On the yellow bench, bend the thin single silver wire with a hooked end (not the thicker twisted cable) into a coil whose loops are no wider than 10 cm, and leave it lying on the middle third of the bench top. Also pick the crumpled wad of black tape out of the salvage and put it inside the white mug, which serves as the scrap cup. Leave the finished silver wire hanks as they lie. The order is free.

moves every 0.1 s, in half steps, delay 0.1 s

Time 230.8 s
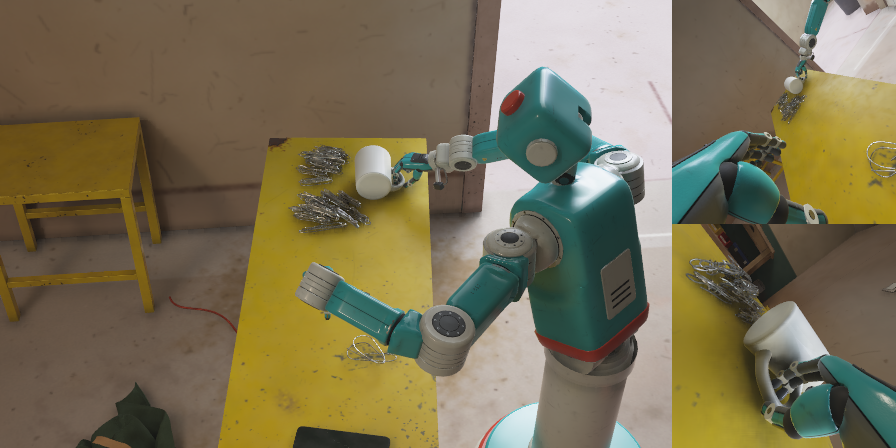C540 R525830670463592513413461530008t510520582i516540583m504538583r494527544l486526540e599783643 L487790543499598518505518402061t510504582i514434583m503434582r492434580l482435569e533767496

Ri500495500m500499499
Ri500495500
Rt501508498i499497499m500495498r500500499
Rt502517494i498493496m499491496r500500498l500500498
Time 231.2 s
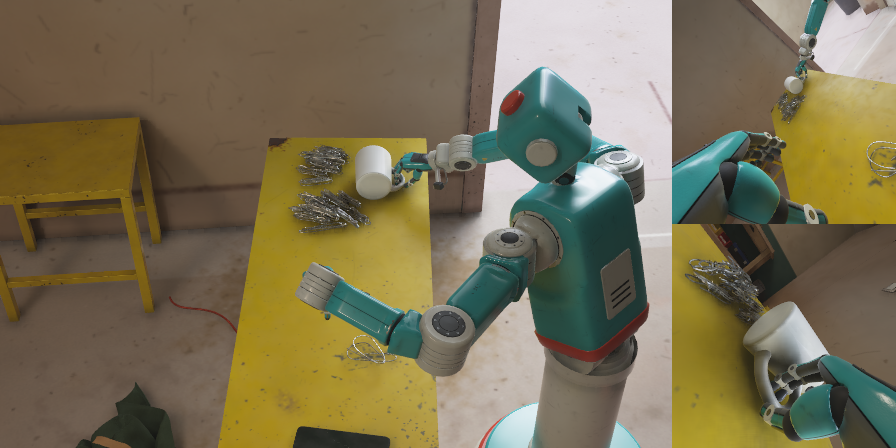C540 R525830670463592513413461530008t510519582i516537583m504536583r494527544l486526540e599783643 L487790543499598518505518402061t510504582i514434583m503434582r492434580l482435569e533767496

Rt503525489i497489494m499488493
Rm499488493r500500498
Ri498489495r500500498l501500498
R505500496
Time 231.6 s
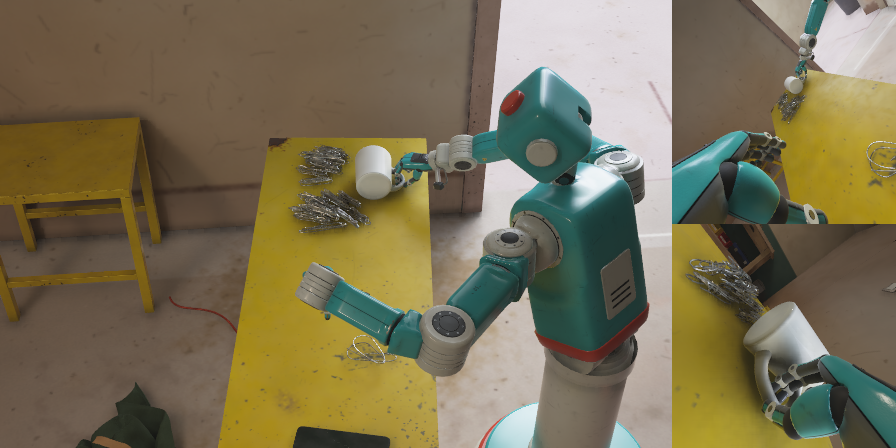C540 R525830670463592513413461530004t510522582i515536582m503535582r494527542l486526538e599783643 L487790543499598518505518402061t510504582i514434583m503434582r492434580l482435569e533767496

R505502496r500500498
Rl500500498
hold
R502504495t501522490m499487493r500500498
